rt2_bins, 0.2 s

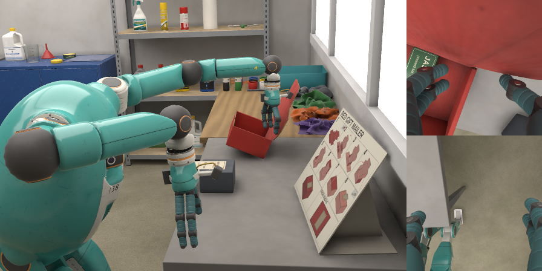R 415 -317 953, 12 0 -99, -1 -100 0, 126, tips 0 -75 145, 12 74 147, -12 74 147. L 599 501 927, 0 0 -100, 33 -95 0, 67, tips 0 43 145, 12 -42 147, -12 -42 146. Base. Camera 573 -1273 1463, -13 94 -30, 99 12 -4

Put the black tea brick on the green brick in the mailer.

0 128 128 128 128 128 128 0 128 128 128 128 128 128 128 128 128 131 124 128 128 128 131 117 128 128 128 128 128 128 128 128 128 128 128 128
